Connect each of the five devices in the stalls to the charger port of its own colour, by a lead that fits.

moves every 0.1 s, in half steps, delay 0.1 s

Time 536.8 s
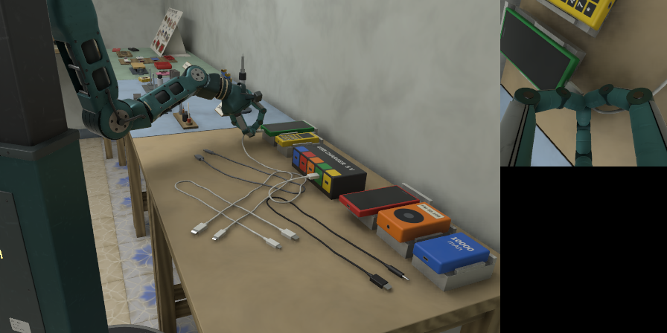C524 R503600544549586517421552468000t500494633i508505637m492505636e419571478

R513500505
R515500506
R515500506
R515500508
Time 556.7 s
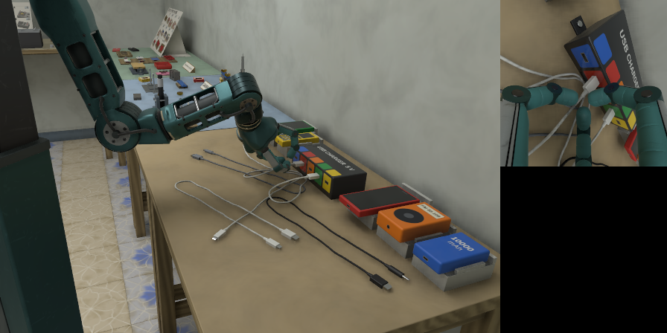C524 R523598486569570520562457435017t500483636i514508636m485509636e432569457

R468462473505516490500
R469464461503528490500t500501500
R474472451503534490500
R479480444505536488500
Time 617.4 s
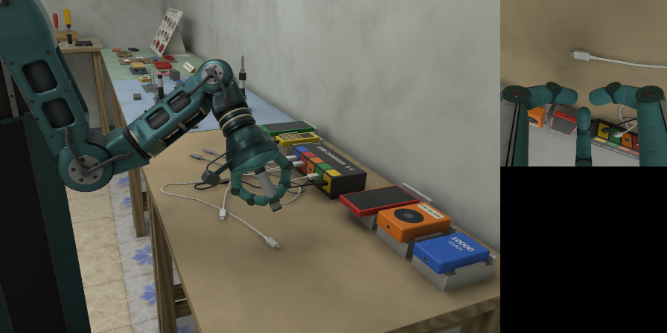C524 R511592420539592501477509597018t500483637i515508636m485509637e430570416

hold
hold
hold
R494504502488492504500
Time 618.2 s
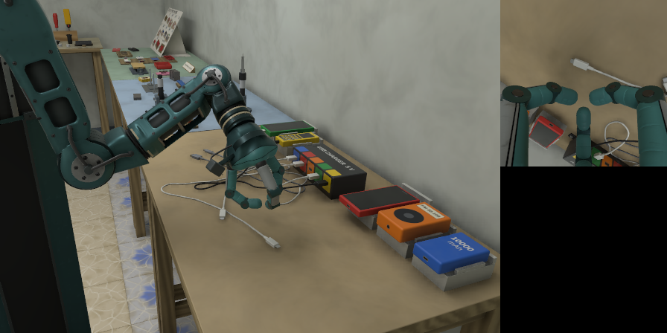C524 R508594421532594485460528588018t500483637i515508636m485509637e429570418

R486514504470482512500
R486516504468482510500
R488516504470484510500
R492510504482490506500
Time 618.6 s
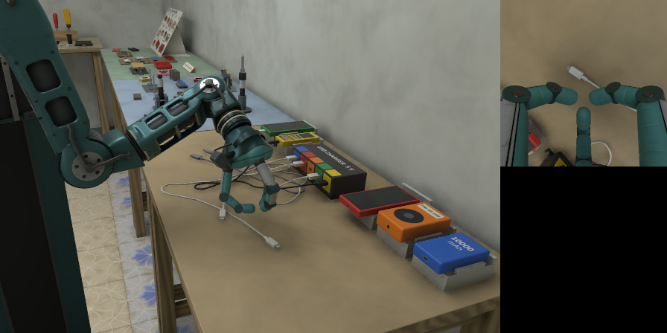C524 R505597422527590467447543573018t500483637i515508636m485509637e427570419

hold
hold
hold
R512514484
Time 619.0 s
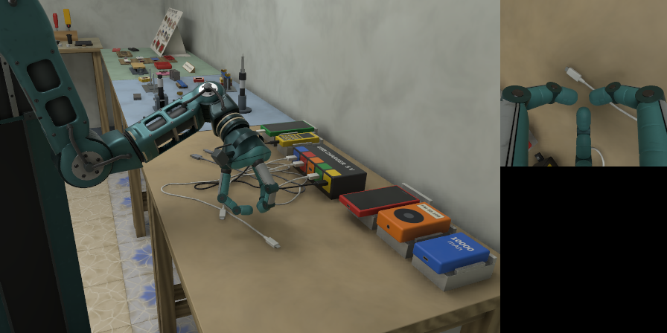C524 R505598422527590465445544571018t500483637i515508636m485509637e426570419

R524528470
R522534472502500502500
R516534482
R508530490
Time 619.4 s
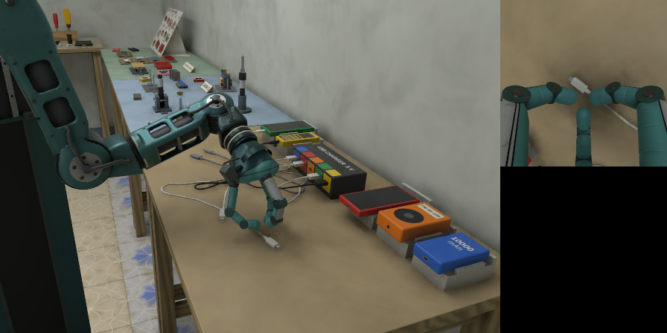C524 R509604417526590466445543572018t500483637i515508636m485509637e427570418

R502524494
R500516498
R500512500
R502506500
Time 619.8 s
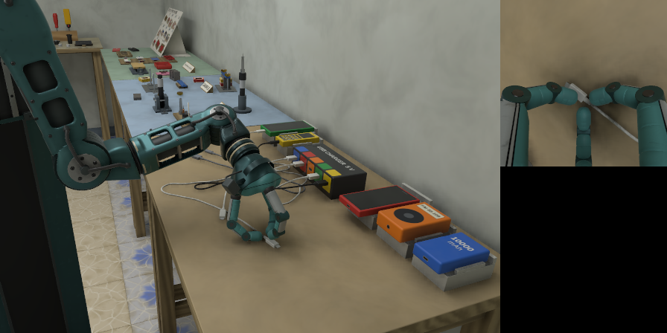C524 R510608416526590466445543572018t500483637i515508636m485509636e427570418

hold
Rt500503500i498499501m502499501
R500504500t500505500i496498501m504498501
Rt500505500
Rt500505500i496498500m504498500
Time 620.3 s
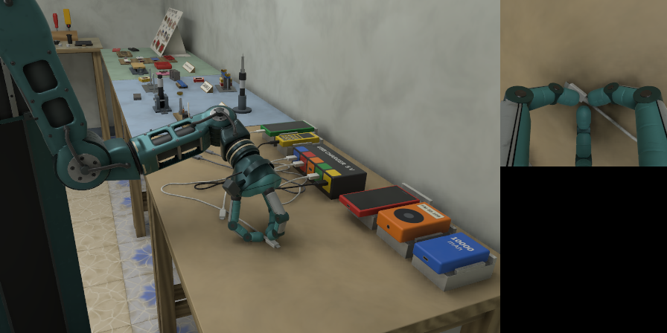C524 R510609416526590466445543572011t500486637i512507636m488507636e427570418

R500504498t500505497i494496496m506496496
Rt500510492i486492489m514492489
Rt500509493
Rt500506497i488493491m512493491
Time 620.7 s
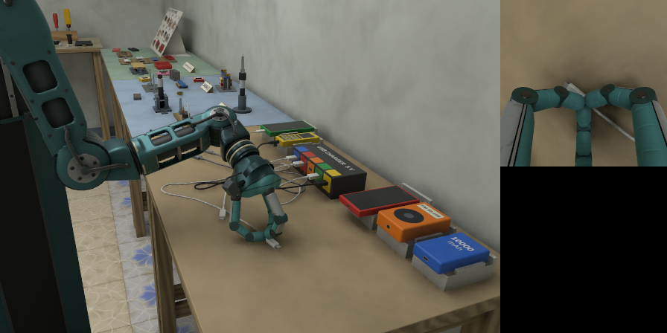C524 R510609416526590466445543572001t500493632i509505635m491505635e427570418

Rt500504499i490494492m510494492
Rt500503499i491495493m509495493
Rt500502500i492495494m508495494
Rt500501501i494496496m506496496
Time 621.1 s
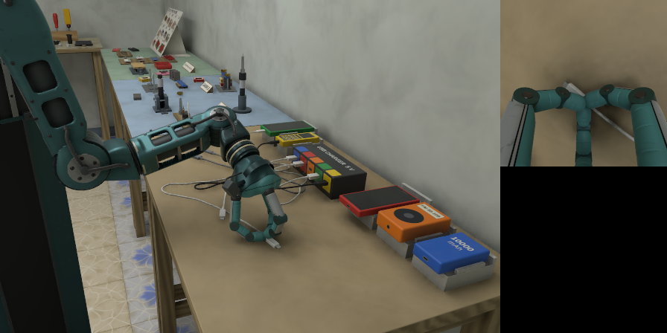C524 R510609416526590466445543572001t500494633i509505636m491505636e427570418

Rt500502500i492495494m508495494
Rt500509494i484491485m516491485
Rt500515488i476486474m524486474
Rt500516487i475485472m525485472
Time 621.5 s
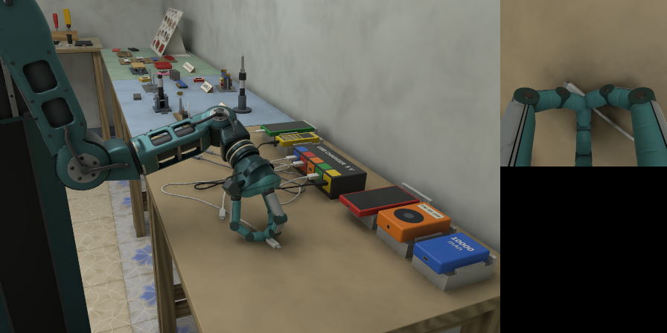C524 R510609416526590466445543572001t500494633i509505636m491505636e427570418

hold
Rt500516487
hold
R500496498
R500490498
R502480500t500515488i475486474m525486474
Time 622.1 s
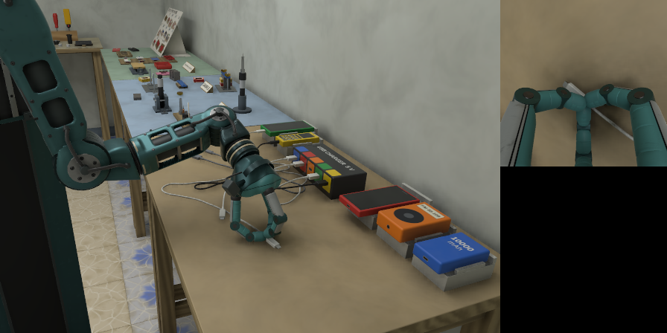C524 R510608416526590466445543572000t500494633i508505636m492505636e427570418

R500470500t500512491i479488479m521488479
R500464500t500511492i480488481m520488481
R500462500t500512491
R500476500
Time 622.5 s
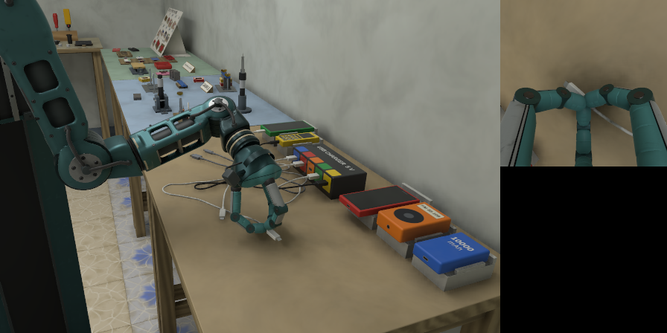C524 R510602416526590466445543572000t500494634i508505637m492505637e428570418

R500492500
hold
hold
hold
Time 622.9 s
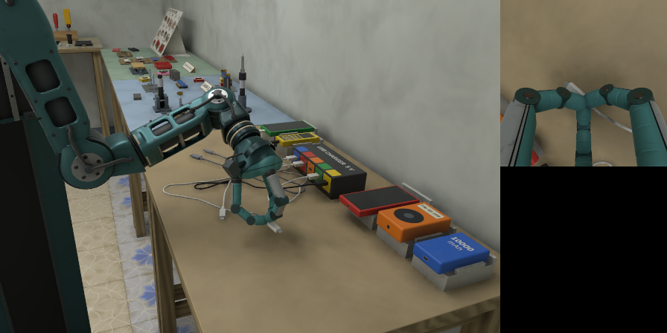C524 R510599416526590466445543572000t500494634i508505637m492505637e428570418

hold
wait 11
R502494496496488488500
R504486492492478476500
R508484484488476472500t500513490i478487478m522487478
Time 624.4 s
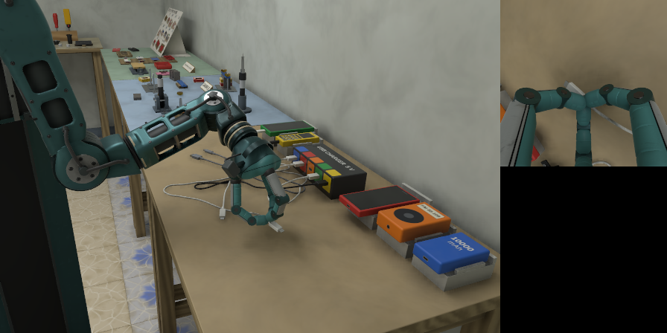C524 R511599415533588466444548567000t500494634i508505637m492505637e426571417

R518486478486478472500t500512491i479488480m521488480
R528488470486478472500
R536490464484476474500
R542492458482474476500t500514490i478487478m522487478
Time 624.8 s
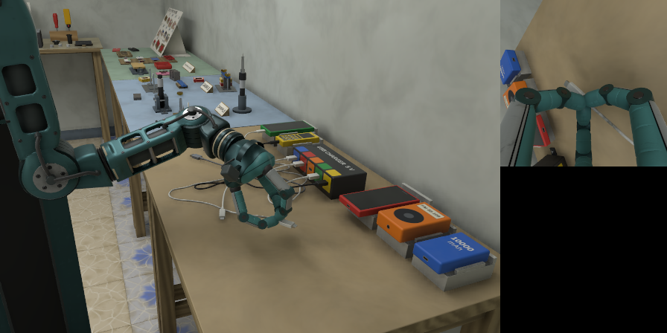C524 R517595409558573465445567550000t500494634i508505637m492505637e414572411

R548494454480474478500t500515487i476486474m524486474
R554496450480472480500t500517485i474485470m526485470
R562498448482470484500t500518484i473484469m527484469
R566502448484466492500
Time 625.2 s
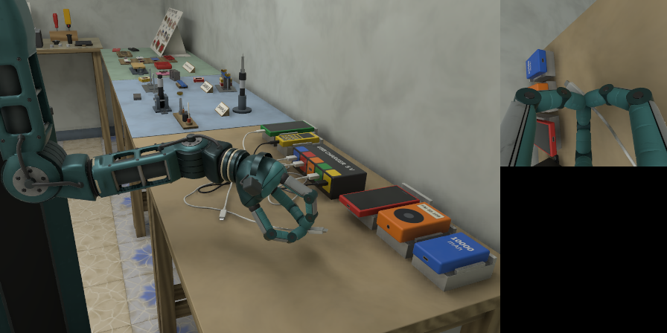C524 R527593400573561469447579530000t500494635i508505638m492505638e411572409

R566504450486464498500
R564506454488464502500
R560502462490464506500
R554502470492464510500
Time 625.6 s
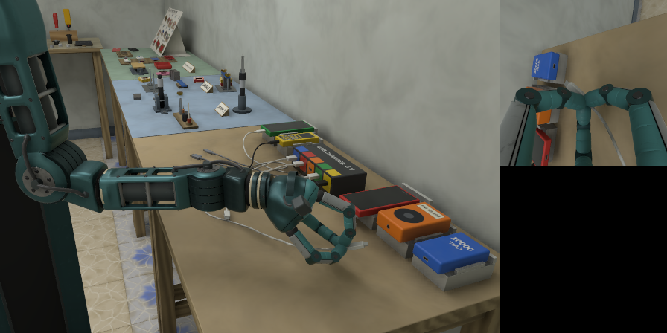C524 R543595389580558485442581505000t500494635i508505638m492505638e421572408

R548506476494466516500
R542510482496468520500t500517485i474485471m526485471
R540508488498468522500i473485470m527485470
R538506492498470524500t500518483i473484468m527484468
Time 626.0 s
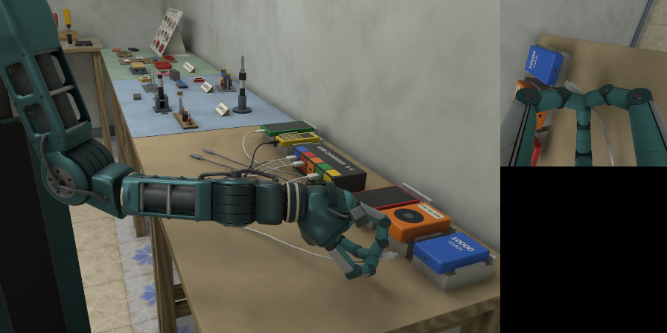C524 R552597386574567500433574489000t500494635i508505638m492505638e432569403

R534506494498470526500
R530504498500472528500
R528504500500474528500
R528504504500480524500
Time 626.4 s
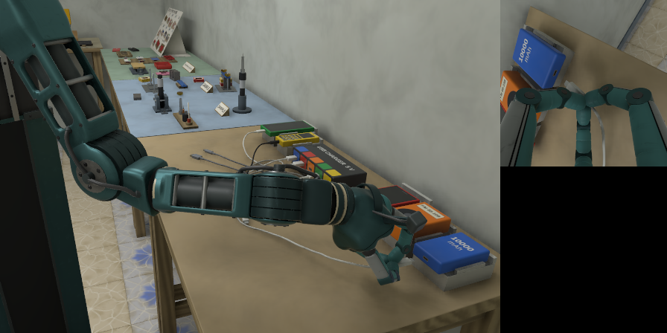C524 R558598385558580514424559473000t500494635i508505638m492505638e447563396

R528502508502486518500
R518500508t500517485i474485471m526485471
R506500502500498502500t500514489i477487477m523487477
Rt500513490i478488479m522488479
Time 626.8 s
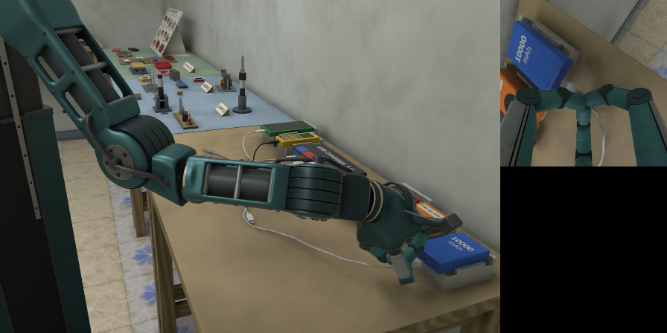C524 R563599387547586519421551467000t500494635i508505638m492505638e459555392

hold
hold
hold
hold
hold
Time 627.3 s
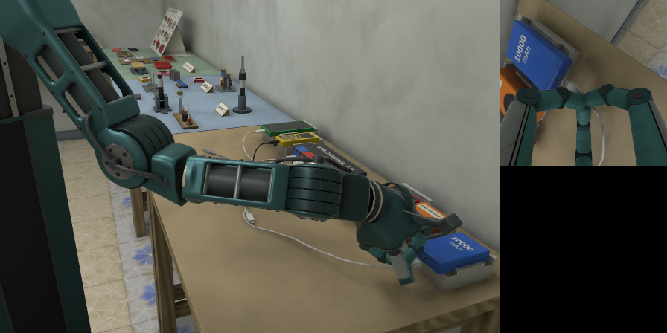C524 R563599387548586519421551466000t500494635i508505638m492505638e459555392

hold
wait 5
R504498504502498500500
R508498506502498498500
R508498506502498498500
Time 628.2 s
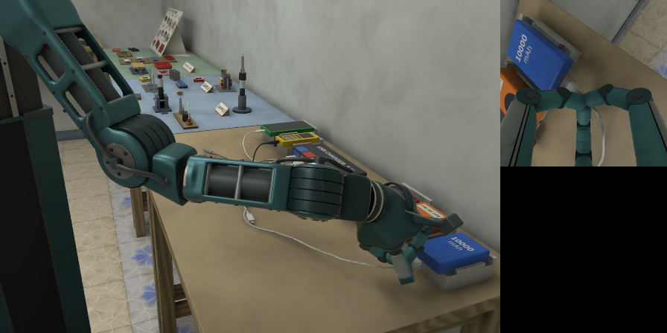C524 R563599387548585520422552466000t500494635i508505638m492505638e460555392

R508500504
R508498502
R506498502
R508500504
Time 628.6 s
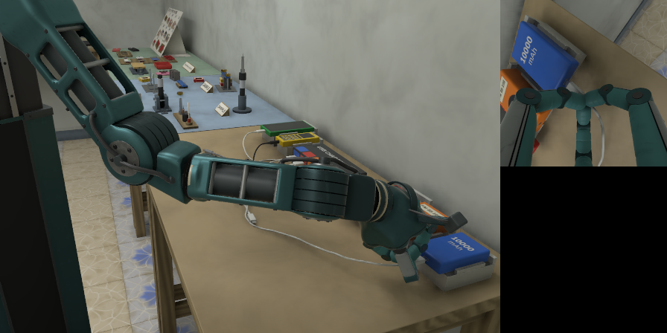C524 R565599388548585521422552466000t500494635i508505638m492505638e461554392

R508500504
Rt500515487i476486475m524486475
Rt500517485i474485471m526485471
R506500502t500519483i472484468m528484468
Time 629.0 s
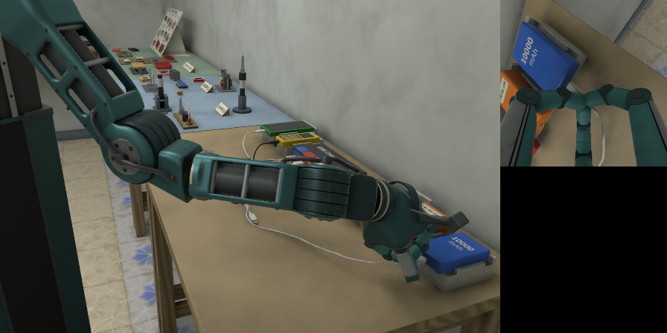C524 R565599388548585521422552466000t500494635i508505638m492505638e462553392

hold
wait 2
R508498504
R512498506
R514498506
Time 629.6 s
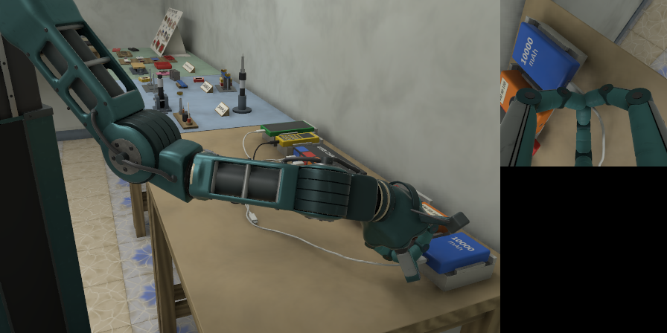C524 R565599388548585521422552466000t500494635i508505638m492505638e462553392

R514498506
R514498508
R518496508
hold
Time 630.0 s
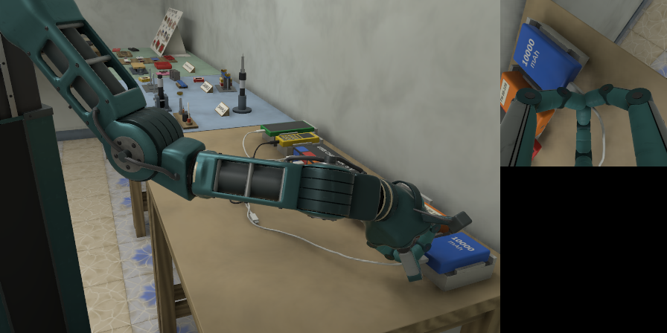C524 R566599389548585521422552466000t500494635i508505638m492505638e463552392

hold
hold
R508498502
R500498500t500512489i479488477m521488477
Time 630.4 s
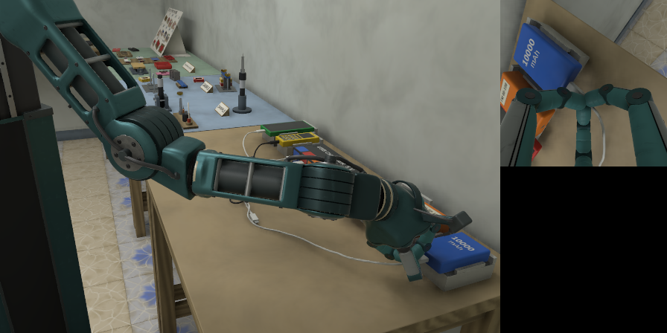C524 R566599389548585521422552466000t500494635i508505638m492505638e463552392

R498502500502500496500t500499497i494496491m506496491
R498500498504500492500t500490501i505503498m495503498
R494494496508500484500t500488502i507504499m493504499
R488494494510500478500i508505500m492505500
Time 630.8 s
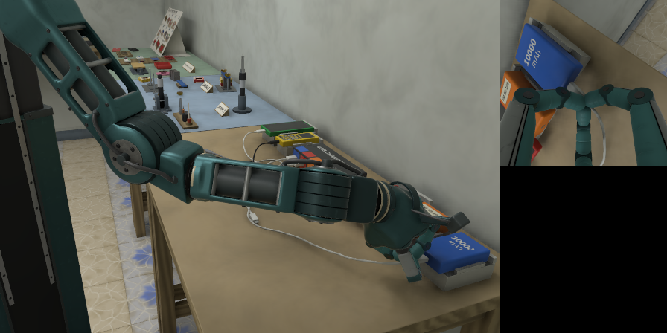C524 R566598389552583523424556467005t500490634i510506636m490506636e460554391

R480488492510502476500
R474480490510502478500t500499500i502501500m498501500
R468472486508500480500
R464464488510500480500t500502500i498499500m502499500
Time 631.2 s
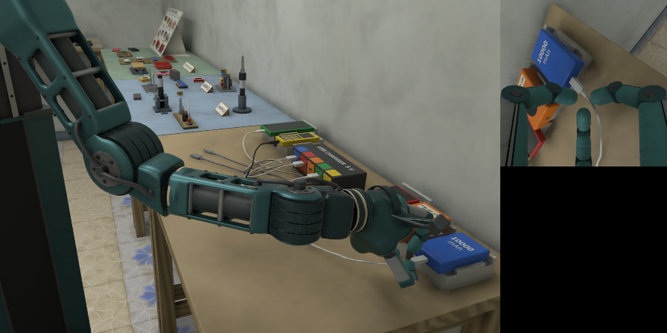C524 R562595387565571528434570473020t500482636i516509636m484509636e451560391

R470462492518508486500t500503499i498499499m502499499
R480464496528514490500t500507496i492495495m508495495
R486468498534516494500t500501500i499499500m501500500
R486472500534516496500t500504497i494496496m506496496
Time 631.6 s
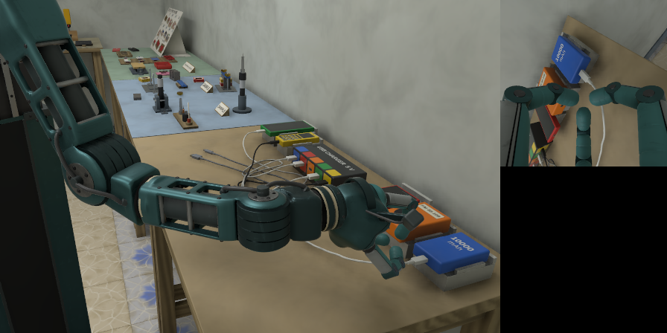C524 R557587385573561532440579486014t500486635i514508635m487508635e445563393

R486474502534516496500t500497502i502501503m498501503
R486476502536516496500t500498502
R486476504536514496500
R484478506536512496500
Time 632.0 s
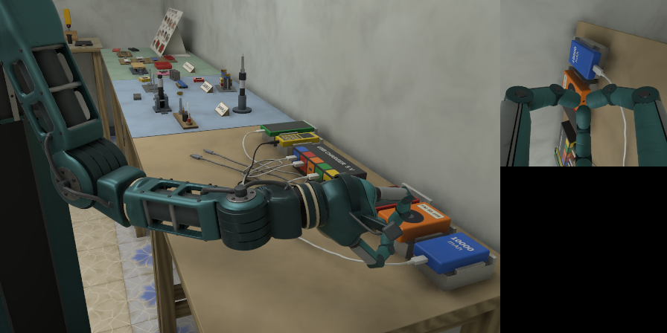C524 R554581386578549538443581514010t500486635i511507635m489507635e439566395

R484482506536510496500
R484484508536510498500
R486484508538510498500
R486484508538508498500
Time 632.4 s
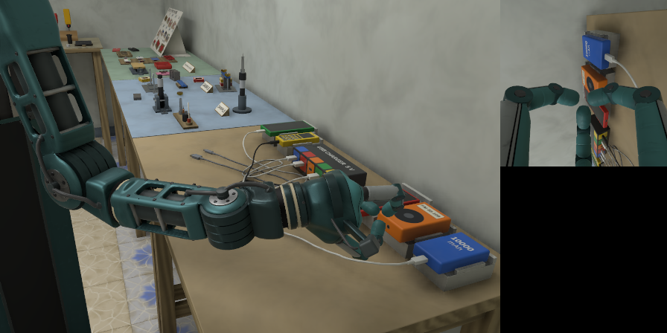C524 R550576387583535543447573543013t500485637i513507636m487507636e433569399

R484486508536508498500
R484486510536508498500
R484488510538506498500
R486490508538506498500
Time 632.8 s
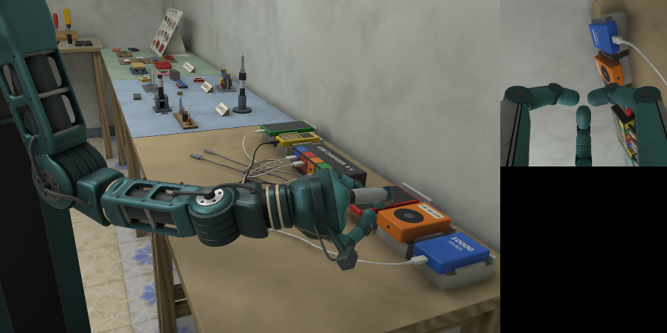C524 R547573389586523546451560563013t500485637i513507636m487507636e429570401

R486490510538506498500
R486490512538506498500
R484492512538504498500
R484490510538504498500
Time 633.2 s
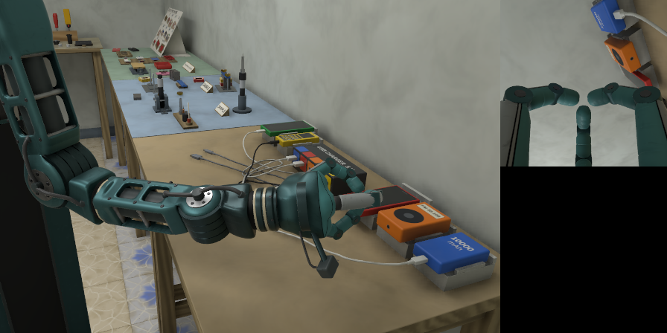C524 R544570391588508547454540579013t500485637i513507636m487507636e424571404

R484492510538504500500
R486492512536504500500
R484494512536504498500
R484494514538502498500
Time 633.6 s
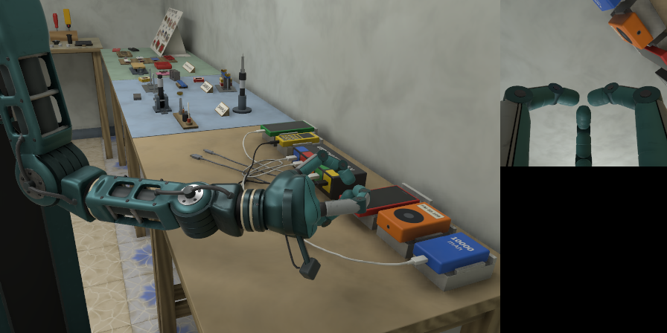C524 R540568394590493544457513589013t500485637i513507636m487507636e418572407

R484494514538502498500
R486494514538502500500
R486496512538502500500
R484496514538502500500
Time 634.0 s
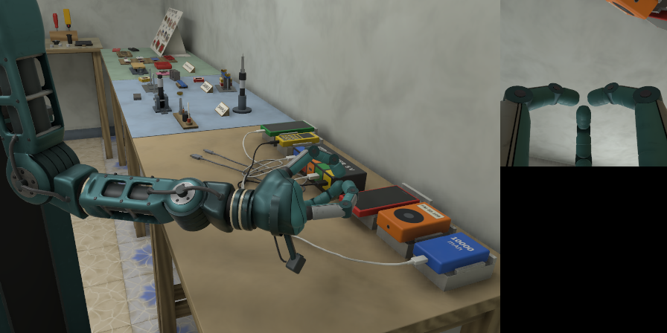C524 R537566397590480538459487590013t500485637i513507636m487507636e414572408

R484498514538502502500
R484496514538500500500
R484498514538500500500
R486498516538502502500
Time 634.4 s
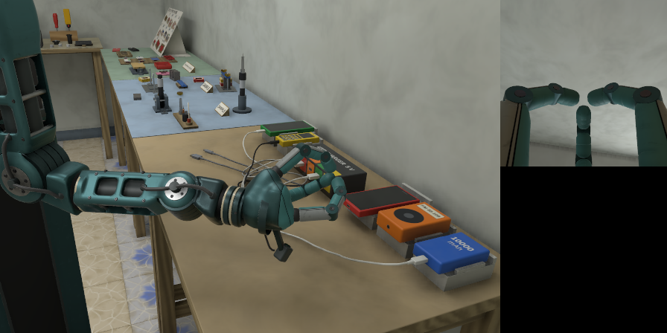C524 R534565399591472531460465585013t500485637i513507636m487507636e410572409

R486498516538502502500
R484498516538500502500
R484498516538500502500
R484500516538500502500
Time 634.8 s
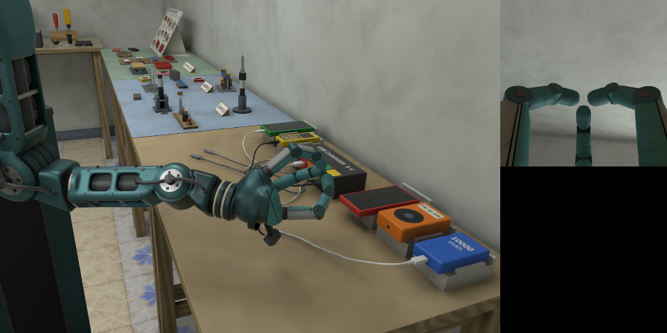C524 R531565402592466521462441571013t500485637i513507636m487507636e405572410

R484500516538500502500
R484500516536500504500
R486500516536500504500
R486500516538500504500
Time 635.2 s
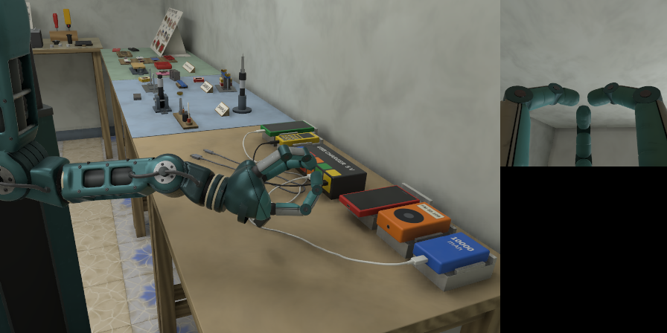C524 R527564405593463509464421549013t500485637i513507636m487507636e401572409

R484502516538502506500
R484502516536502506500
R484502518536500506500
R486502518536500506500
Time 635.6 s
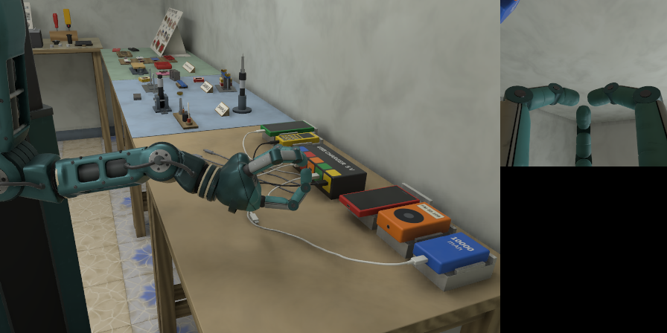C524 R523565408594466497468409525013t500485637i513507636m487507636e397571408

R486504516538502508500
R486504516538502508500
R484504516536502510500
R484504516536502510500
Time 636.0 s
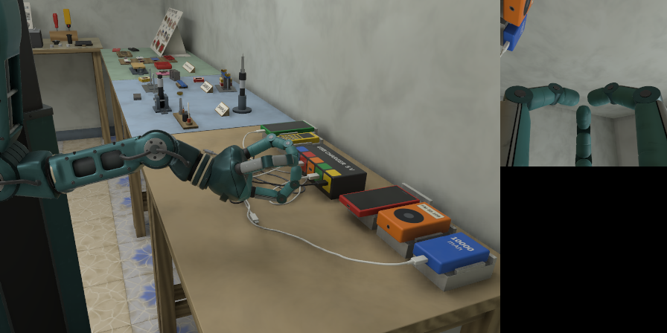C524 R520566412596474487474404498013t500485637i513507636m487507636e396571406

R486504516536502510500
R486506516536502512500
R486506516534504512500
R486508516534504512500
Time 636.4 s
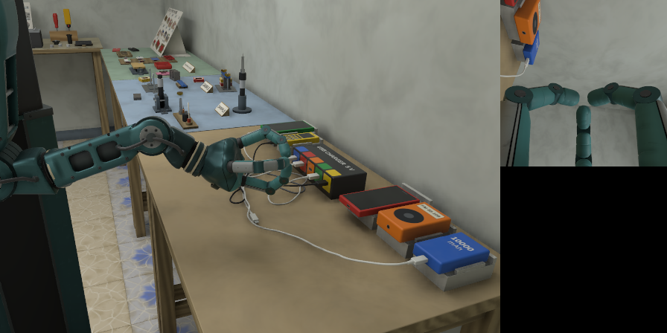C524 R517568415597487480482406472013t500485637i513507636m487507636e395571405

R488508516534504514500
R488508516534506516500
R488510514534506516500
R488512514534506516500
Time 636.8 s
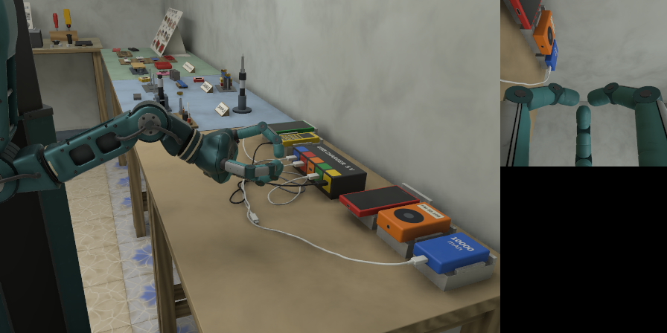C524 R514570418597502475489413452013t500485637i513507636m487507636e396571404

R488512514534506518500
R488514514532508518500
R488516514530508520500
R490516514530508522500
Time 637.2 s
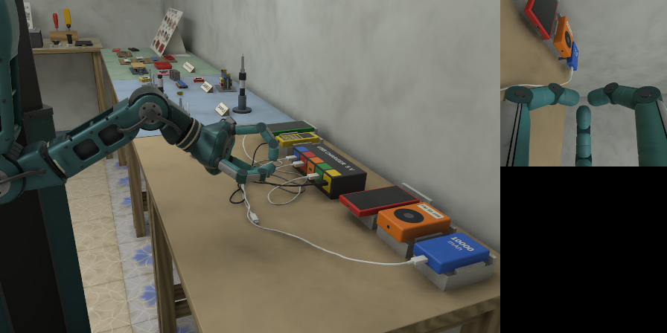C524 R511574421593523473497429430013t500485637i513507636m487507636e399571405

R492518512530510522500
R492518510526510520500
R494512506516506514500
hold
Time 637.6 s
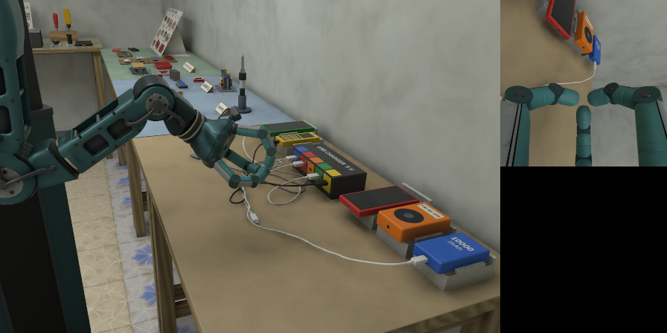C524 R509578424586543473502444417013t500485637i513507636m487507636e403572407

hold
hold
R498510504510506510500
R496522508522510522500
